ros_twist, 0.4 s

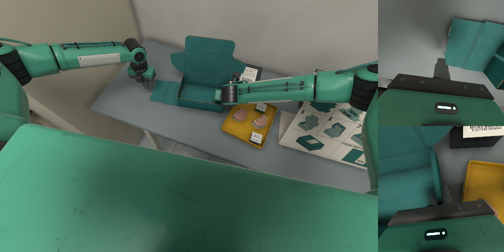R 637 -59 31, 56 1 -83, 2 -100 -1, 9. L 597 336 63, 0 2 -100, 1 -100 -2, 0. Base. Camera 117 14 687, 44 10 -89, 21 -98 0

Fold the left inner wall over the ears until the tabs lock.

right_twist: {linear: {x: 0.000, y: -0.001, z: -0.010}, angular: {x: 0.00, y: 0.00, z: 0.00}}
right_gripper: {position: 0.000}
left_twist: {linear: {x: 0.018, y: 0.018, z: -0.118}, angular: {x: 0.04, y: 0.02, z: 0.08}}
left_gripper: {position: 0.000}
cmd_vel: {linear: {x: 0.000, y: 0.000}, angular: {z: 0.000}}
